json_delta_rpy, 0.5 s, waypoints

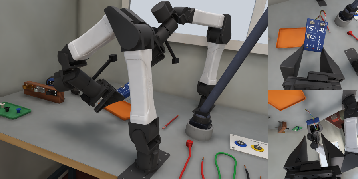R 236 61 237, 27 67 -69, -92 39 0, 48. L 279 162 128, -27 -73 -63, -90 43 -12, 55. Camera -173 798 409, 49 -81 -31, -83 -55 10

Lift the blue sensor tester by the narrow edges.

{"right": {"position": {"x": -6.3, "y": 4.5, "z": -15.1}, "rotation": {"roll": -3.1, "pitch": 2.0, "yaw": 0.6}}, "left": {"position": {"x": 2.9, "y": -2.7, "z": -0.1}, "rotation": {"roll": -0.5, "pitch": 0.4, "yaw": 1.4}, "grip": 0.59}}
